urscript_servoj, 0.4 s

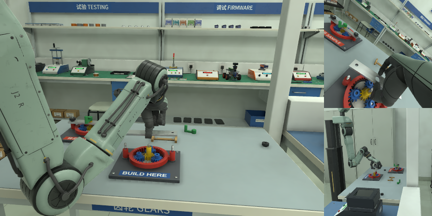R joints 39 5 126 23 -99 -28, 485 -205 95, 2 1 -100, 100 -2 2, 13, tips 23 34 129, 24 80 130, 8 54 76, -14 52 67. Torso joints 613. Base. Camera -249 -301 415, 96 8 -29, 8 -100 2
servoj([0.6785, 0.0876, 2.2031, 0.3993, -1.7235, -0.4829])
rq_move(226)
set_thumb([0.023, 0.034, 0.129])
set_index([0.024, 0.080, 0.130])
set_middle([0.008, 0.054, 0.076])
set_ring([-0.014, 0.052, 0.067])
set_torso([0.613])
set_base([0.000, 0.000, 0.0000])

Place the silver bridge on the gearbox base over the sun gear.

servoj([0.7314, 0.0323, 2.2283, 0.4225, -1.7232, -0.5324])
rq_move(255)
set_thumb([0.024, 0.049, 0.122])
set_index([0.026, 0.066, 0.123])
set_middle([0.008, 0.053, 0.077])
set_ring([-0.014, 0.051, 0.068])
set_base([0.000, 0.000, 0.0003])
